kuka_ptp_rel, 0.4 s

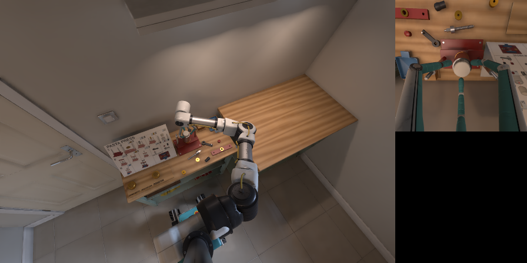R joints 63 43 -71 102 70 -94 -4, 580 -207 185, 0 0 -100, 51 86 0, 55, tips 0 -33 199, 30 18 200, -29 17 199. Torso joints 463. Camera 39 -37 1211, 44 -21 -87, -44 -90 0

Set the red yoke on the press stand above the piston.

PTP_REL {A1 1.46, A2 0.61, A3 0.95, A4 1.48, A5 1.76, A6 -1.94, A7 3.81}
GRIP(58.9)
SET_thumb({thumb_x 0.0, thumb_y -3.6, thumb_z 0.0})
SET_index({index_x 2.2, index_y 0.6, index_z 0.0})
SET_middle({middle_x -2.7, middle_y 1.0, middle_z 0.0})
